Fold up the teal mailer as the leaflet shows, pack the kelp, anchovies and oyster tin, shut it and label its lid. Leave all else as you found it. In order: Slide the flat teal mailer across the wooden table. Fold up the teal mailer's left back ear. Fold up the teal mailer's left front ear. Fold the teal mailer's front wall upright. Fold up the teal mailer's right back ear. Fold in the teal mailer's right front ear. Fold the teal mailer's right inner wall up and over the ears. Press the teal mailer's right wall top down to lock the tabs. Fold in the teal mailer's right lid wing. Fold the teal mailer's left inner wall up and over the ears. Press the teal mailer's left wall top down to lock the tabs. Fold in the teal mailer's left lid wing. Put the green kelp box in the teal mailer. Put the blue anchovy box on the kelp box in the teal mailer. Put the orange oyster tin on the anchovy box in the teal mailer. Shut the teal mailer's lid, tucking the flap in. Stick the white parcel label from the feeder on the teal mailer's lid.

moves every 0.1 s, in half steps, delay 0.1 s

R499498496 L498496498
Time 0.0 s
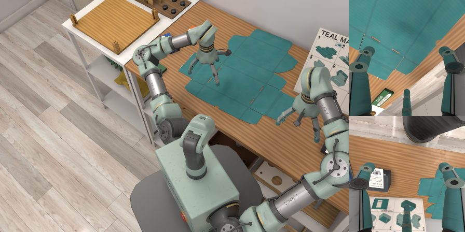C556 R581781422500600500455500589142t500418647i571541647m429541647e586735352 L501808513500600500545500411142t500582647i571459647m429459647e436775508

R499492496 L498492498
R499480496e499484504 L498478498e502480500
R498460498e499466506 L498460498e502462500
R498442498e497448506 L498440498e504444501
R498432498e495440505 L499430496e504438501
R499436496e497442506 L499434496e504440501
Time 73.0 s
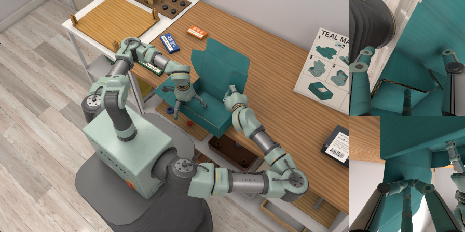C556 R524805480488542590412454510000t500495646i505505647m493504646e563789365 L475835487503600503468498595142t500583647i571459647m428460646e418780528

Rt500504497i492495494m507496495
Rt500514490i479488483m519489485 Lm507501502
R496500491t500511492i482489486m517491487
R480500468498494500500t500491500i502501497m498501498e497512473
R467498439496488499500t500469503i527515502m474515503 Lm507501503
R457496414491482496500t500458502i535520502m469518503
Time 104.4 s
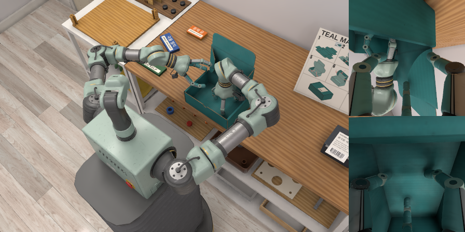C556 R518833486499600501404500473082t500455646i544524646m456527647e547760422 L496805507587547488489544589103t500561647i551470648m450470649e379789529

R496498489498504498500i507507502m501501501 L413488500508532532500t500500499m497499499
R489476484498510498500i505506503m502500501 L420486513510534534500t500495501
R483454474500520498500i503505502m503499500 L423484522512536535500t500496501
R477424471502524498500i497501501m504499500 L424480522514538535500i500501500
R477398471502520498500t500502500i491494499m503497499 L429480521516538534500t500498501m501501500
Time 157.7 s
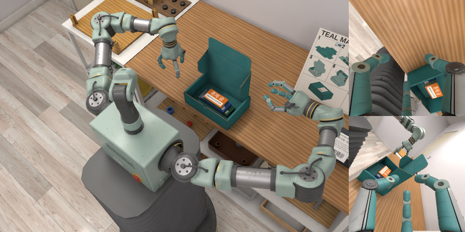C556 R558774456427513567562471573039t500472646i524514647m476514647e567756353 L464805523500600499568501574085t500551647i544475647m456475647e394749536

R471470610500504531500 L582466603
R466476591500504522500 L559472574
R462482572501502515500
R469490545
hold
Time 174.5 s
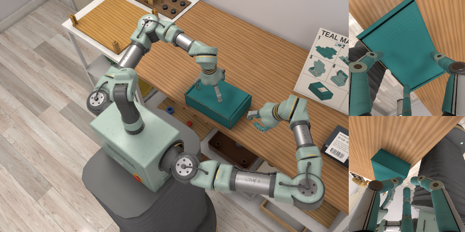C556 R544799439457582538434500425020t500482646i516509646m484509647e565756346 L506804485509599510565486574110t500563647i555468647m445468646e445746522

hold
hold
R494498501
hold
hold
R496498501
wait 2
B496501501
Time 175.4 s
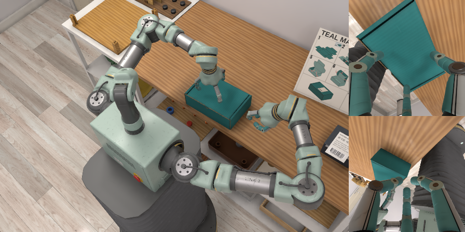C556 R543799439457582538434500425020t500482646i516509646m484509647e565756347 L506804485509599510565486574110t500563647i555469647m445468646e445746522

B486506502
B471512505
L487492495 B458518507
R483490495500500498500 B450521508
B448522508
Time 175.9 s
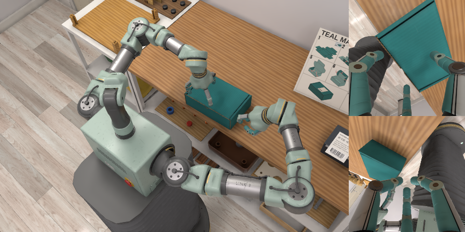C556 R531799435456582537435500424020t500481646i516509646m484509647e556756343 L492804480509599510564487575110t500563647i555469647m445468646e433746517

B453520508
B463515506
B478509504
hold
hold
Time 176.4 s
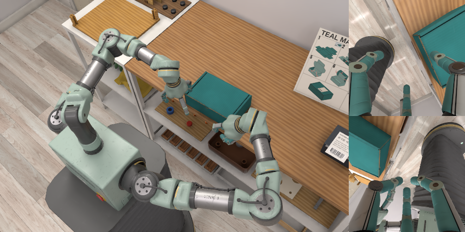C556 R510798427456582537437501423020t500481646i516509646m484509647e537756337 L470804471509599511562486577110t500563647i555469647m445468646e410746506

hold
R496496497
hold
hold
hold
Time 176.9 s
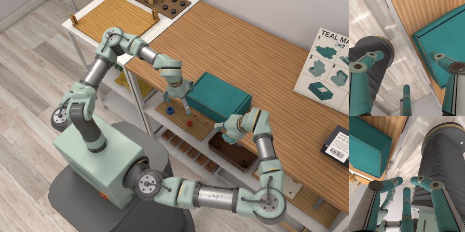C556 R511799428455582536437500423020t500481646i516509646m484509647e537756336 L472804472509599511563486577110t500563647i555469647m445468646e410746506

hold
hold
hold
hold
hold
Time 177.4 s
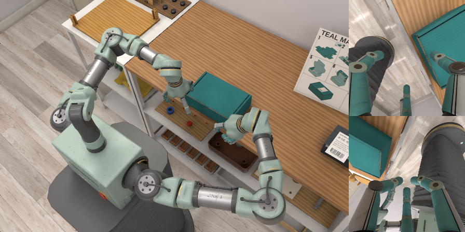C556 R511799428455582536437500423020t500481646i516509646m484509647e537756336 L472804472508599511563487577110t500563647i555469647m445468646e409746506

R535498488509498487500t500495500i504503500m496503500 Lt500494500i495503500m506504501
R573502479515496474500 Lt500488500i491505500m511507501
R607504472521496463500 Li491505500m510506500
R619504466524494458500t500499500m498501500 Lt500493500i491505500m509506500
R623504465525494456500 Lt500496500i490506500m510506500
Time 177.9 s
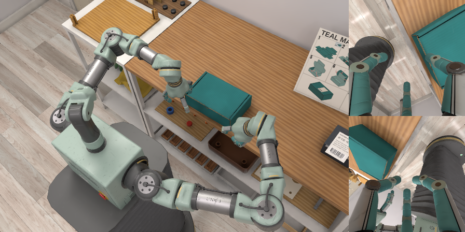C556 R523800425465584542439514422029t500477646i519511646m481511647e536757332 L472804472509599511563486577089t500552647i546473647m455474647e409746506

R623504465525494456500 Lt500496500i490506500m510506500
R623504466525494456500 Lt500495500i490506500m511506500
R623504466525494456500 Lt500489500i489506500m511506500
R624506467525494456500 Lt500488500i489506500m511506500
R625506465525494456500 Lt500488500i489507500m511506500
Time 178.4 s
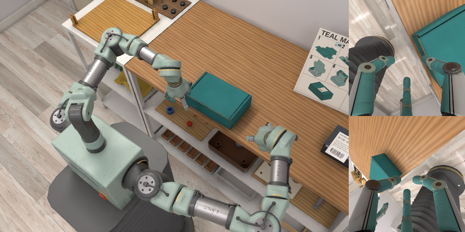C556 R548801419487582556451543425030t500477646i520512646m480512647e532762322 L472804472509599511563486577059t500542647i531482647m470483647e409746506

R625506465525496456500 Lt500487500i488507500m511507500
R623506465527496456500 Lt500487500i488507500m511507500
R623506465527496456500 Lt500487499i494503499m506503499
R623508465527494456500 Lt500491500i497502499m503501499
R617512463528496461500 Lt500496498i493504497m507504497
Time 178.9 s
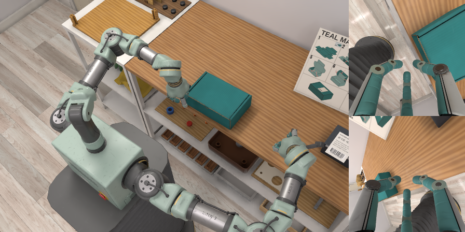C556 R573803413507572569470568433030t500477646i520512646m480512647e528766315 L472804472509599511563486577023t500522646i517490647m484491647e409746506

R610518460531496463500 Lt500498500i497501500m502501500
R592528455534498470500 Lt500498499i497501499m502501499
R579536450539500477500 Lt500501501i501499501m499499501
R567542448540502483500 Lt500499500i499501500m501501500
R561544447541502486500 Lt500495498i493504497m507504497
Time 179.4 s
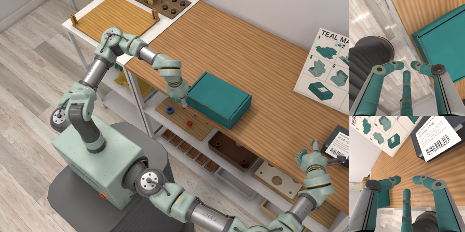C556 R593808405518552583487585449030t500477646i520512646m480512647e527769312 L472804472509599511563486577016t500519646i513492646m487492646e409746507

R559546448543502488500 Lt500499500i499501500m501501500
R559546448545502488500 Lt500496498i494503497m505503497
R557540458541504488500 Lt500500502i504498502m495497502
R552530473535504486500
R544520494525504488500
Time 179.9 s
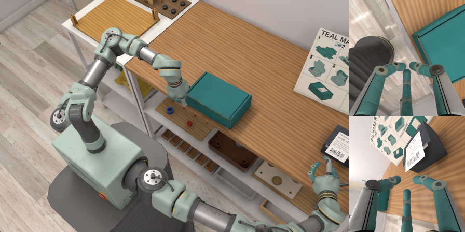C556 R605817396521526594493596475030t500477646i520512646m480512647e529774317 L472804472509599511563486577010t500515646i510494645m489494645e409746507

R534514515516502493500 Lm498499501
R522508523
R511502518
hold
hold
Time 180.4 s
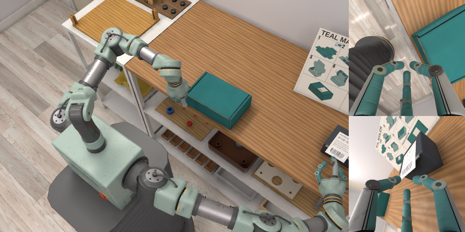C556 R611820398523517596496599483030t500477646i520512646m480512647e534780327 L472804472509599511563486577015t500516647i513492647m486492646e409746507

hold
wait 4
R496494501 L496498501
hold
hold
hold
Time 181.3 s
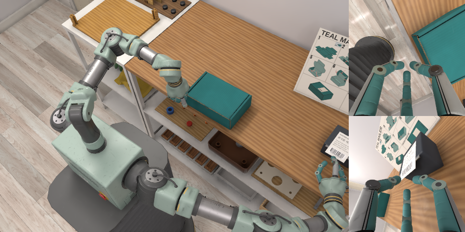C556 R611820398523517596496599483030t500477646i520512646m480512647e534781328 L472804472509599511563486577015t500516647i513492647m486492646e409746507

hold
R502496509t500505500i496498500m504497500
R507496516
R512496525t500505500i496498500m504497500
R514496525t500505500i496498500m505498500
R514496525t500504500i496498500m505498500
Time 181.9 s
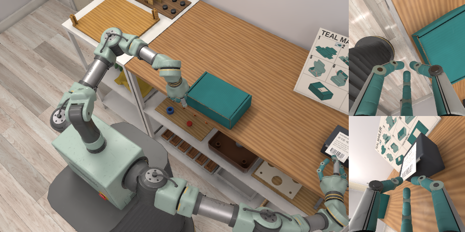C556 R613820401523517596496599484020t500482646i516510646m484509647e535781330 L472804472509599511563486577015t500516647i513492647m486492646e409746507

R514496525t500505500i496498500m505498500
Rt500505500i496497500m505497500
Rt500505500i496497500m505497500
Rt500505500i496497500m505497500
R496496501t500499500i496498500m505497500
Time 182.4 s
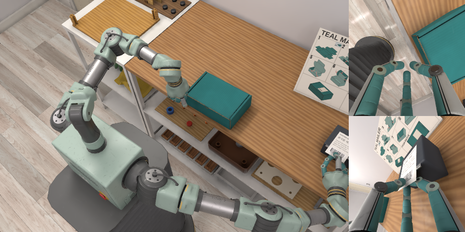C556 R615820404523517596496599484006t500489647i510506647m491505647e536783336 L472804472509599511563486577015t500516647i513492647m486492646e409746507

Rt500499500i496498500m505497500
Ri495497500
Rt500502499i499499499m504498498
R498492502t500507497i493496495m510495494
R496488501t500512494i488493491m515492489
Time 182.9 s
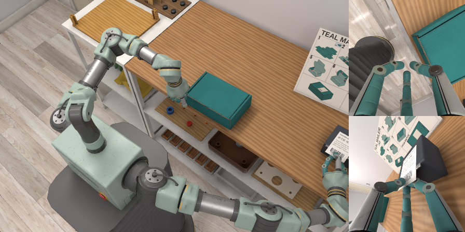C556 R615820404523517596496599483002t500489647i507503647m493503648e536784337 L472804472509599511563486577015t500516647i513492647m486492646e409746507

R496482499t500514493i484492489m518490487
R494474497i485492490
R493460495
R491444492
R488426490
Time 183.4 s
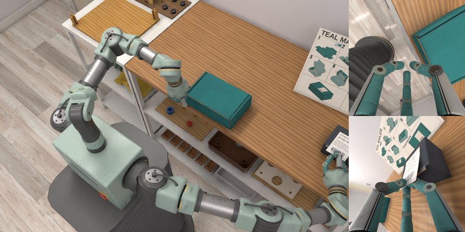C556 R615816404523517596496599483000t500491646i506503646m495502647e536782335 L472804472508599511563486577015t500516647i513492647m486492646e409746507

R487416491
R487408491
R487408491
R489430494
hold
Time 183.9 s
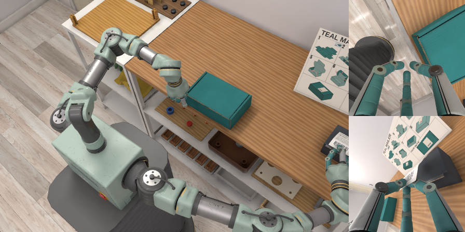C556 R614800403524517596496599483000t500491646i506503646m495502647e534774327 L472804472509599511563486577015t500516647i513492647m486492646e409746507

R494480497
hold
hold
hold
R460494527495498505500
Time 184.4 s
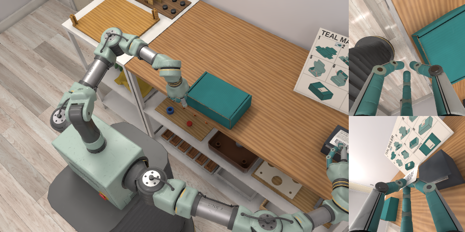C556 R614797402523517596496599483000t500491646i506503646m495502647e533772325 L472804472509599511563486577015t500516647i513492647m486492646e409746507

R424492555492498509500
R394490577490498512500
R380486585488498512500
R378486586488498512500
R377488588488498512500
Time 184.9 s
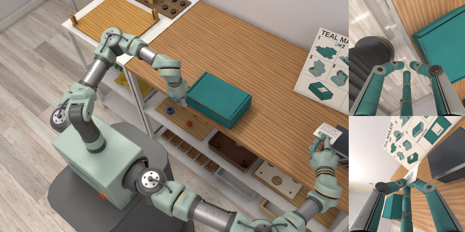C556 R599797413521524595490597477000t500491646i506503646m495502647e530770317 L472804472509599511563486577015t500516647i513492647m486492646e409746507

R377488588487498514500
R378488586487498514500
R380486585489498514500
R384486584490498512500e515474527 Le502500498
R387486582490498512500
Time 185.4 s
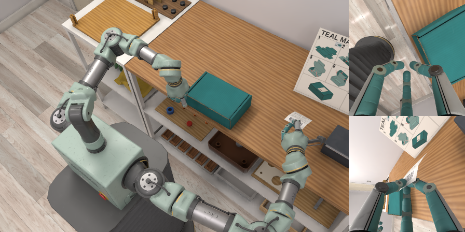C556 R576796431517534592482593469000t500491646i506503646m495502647e529768315 L472804472508599511563486577015t500516647i513492647m486492646e409746507

R387486580490498512500
R387488580489500514500
R382488583489500514500
R380490585487500514500
R379488589487498514500
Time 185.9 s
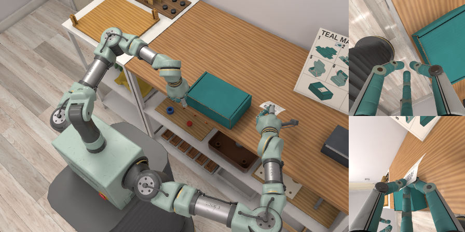C556 R554794447513543590474589461000t500491646i506503646m495502647e533762324 L472804472509599511563486577015t500516647i513492647m486492646e409746507

R379490589487498514500e529464603 L510496512494494497500
R379488589489498514500e525464613 L533494531483484491500
R379490589487500514500e522462620 L552494547474474487500
R379490589487500514500e516466627 L564494557468468484500
R381492587487498514500e510468630 L568492562467466481500
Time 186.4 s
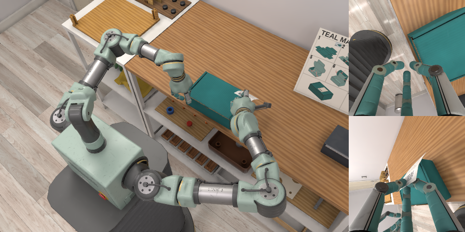C556 R531793464507551586467582454000t500491646i506503646m495502647e538755342 L477804476512599503555491583015t500516647i513492647m486492646e408748508

R383496581490498512500e502468629 L568492562467464481500
R400506564492498511500 L568492562467464479500
R423524542 L568492562467464479500
R450538519495500505500 L568492562467466479500
R467548502495500505500 L568494560467466481500
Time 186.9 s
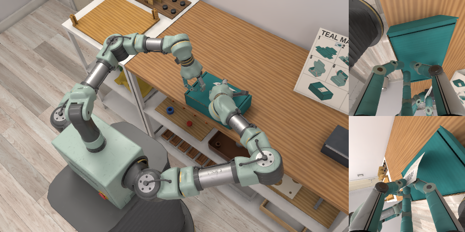C556 R512795478503557582461576448000t500491646i506503646m495502647e539750365 L492803488526596485534506594015t500516647i513492647m486492646e408758510

R481550492493500505500 L570498548470470484500
R486548489493500505500 L571502534476474487500
R490544488493500505500 L573508512484482489500
R490540488493500505500e500514510 L575514492
R492538490491500506500 L572520475495494495500
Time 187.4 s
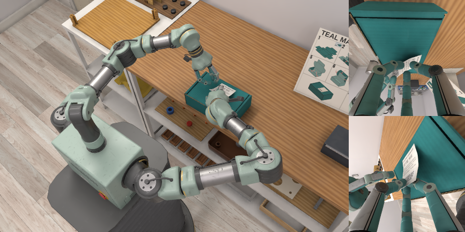C556 R508805476501561579459573445000t500491646i506503646m495502647e540755368 L506803495538589474518520596015t500516647i513492647m486492646e414764507

R491534492491500506500 L567524468
R495526495 L555528470
R494516497495500503500 L539532477
L521534484
L510532490
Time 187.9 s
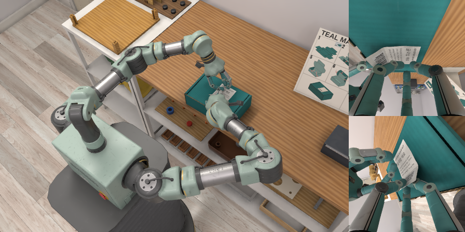C556 R508811475499564577456568442000t500491646i506503646m495502647e540757369 L518809490539588473517522596015t500516647i513492647m486492646e425767499

L501530494
L499526496
L496522497
Lt500501500
Li501500500
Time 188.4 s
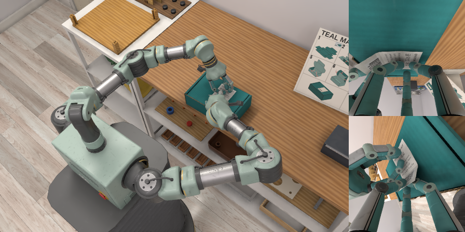C556 R507811475498565576456568441000t500491646i506503646m495502647e540757370 L520813490540588474517521596014t500514646i513492646m486492646e426770498

Lt500503501
Lt500504502i502500501
Li503500501
Lt500505502
Lt500506502
R498498500 Lt500506503i504500502
R500500500 Lt500507503
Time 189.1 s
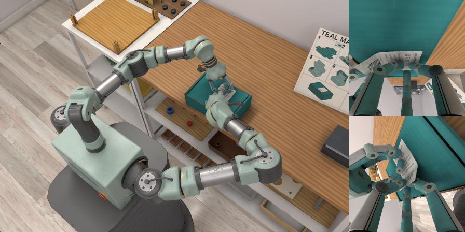C556 R507811475498565576456568441000t500491646i506503646m495502647e540757370 L520814489540588474517521596013t500514645i512492646m486492646e426771498

hold
Lt500507504i505499502
Lt500507504
Lt500508504
Li505499502
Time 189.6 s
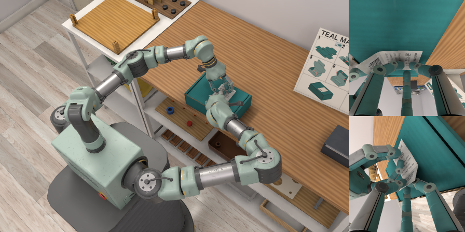C556 R508811475498565576456568441000t500491646i506503646m495502647e540757370 L520813489540588474517521596014t500514646i513492646m486492646e426771498

Lt500509504i505499502
Rt500508495i489494493m512493492
R498496500t500502499i497498498m504498498 Lt500510504i506499502
Rt500499500i501500500m499500500
Rt500498500i502501500m498501500
R498496500t500497500i503502500m497502500 Lt500510504i506498502
Rt500496500i503502500m495503500 Lt500511504
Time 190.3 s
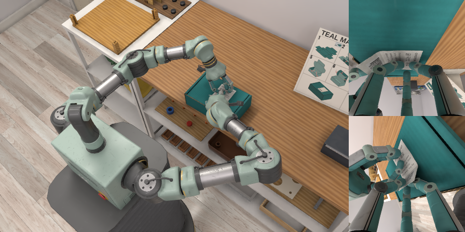C556 R508811475499565576456568441002t500489646i508504646m494503647e540757370 L520813489540588474517521596014t500514646i513493646m486492646e426771498

Rt500495500i506504500m490506499
Ri507504500m489506499
Ri507503501m489505500 Lt500512504
Ri504502501m489503501
Ri500500501m489502502
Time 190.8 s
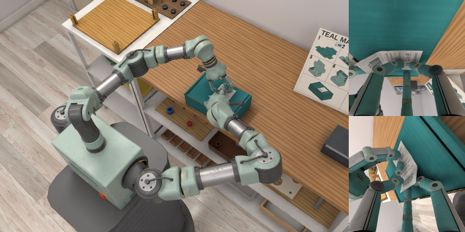C556 R508812475499565576456568441016t500483646i515509646m489509644e540757369 L520813489540588474517521596014t500514646i514492646m486492646e426770498

Lt500512504i506498503
R492492498m490501503 Lt500513504
Rm490500503 Li506497503
R492492500m490500503
Rm500499501
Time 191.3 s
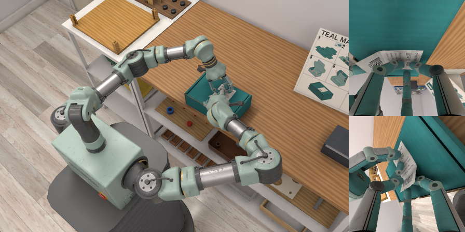C556 R508811475499565576456568441021t500483646i515509647m482510646e540757369 L519813489540588474517521596015t500516646i514493646m486492646e426771498

Rm506499500 Lt500512505
Rm507499499 Li506496503
hold
hold
R493490484 Lt500512504
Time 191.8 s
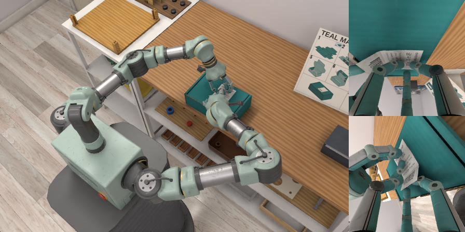C556 R508811475498565576456568441019t500483646i515509647m484509647e540757369 L519813489540588474517521596015t500516646i514493647m486492646e426771498

R490482466
R499468441 Li506496502
R511460421e499480410
R531450402e492478380
R543446390e484480360 L498510500i506496503
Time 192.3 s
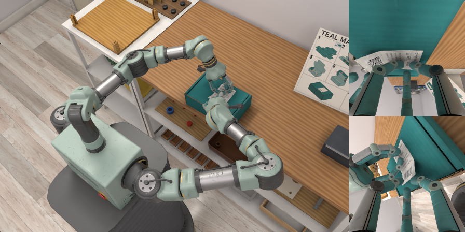C556 R508807468499565576456568442019t500483646i515509647m485509646e540755362 L519813489540588474517521596015t500515646i514492646m486492646e426771498

R551440383 L496500499
R550442385 L496488499
R535458415 L496478501t500511504
R517474452 L494470499t500508503
L479472482t500503501i498502499
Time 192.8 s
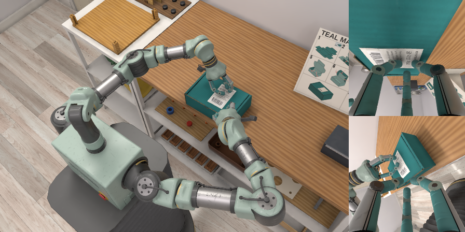C556 R517797446499564577456568442019t500483646i515509647m485509646e535754334 L520812489539588474517521596024t500523649i518489649m486492646e426770498

L463480460t500493498i495503498
L448490443t500491497
L445496438t500492497i497502498
L453504446
L465512461
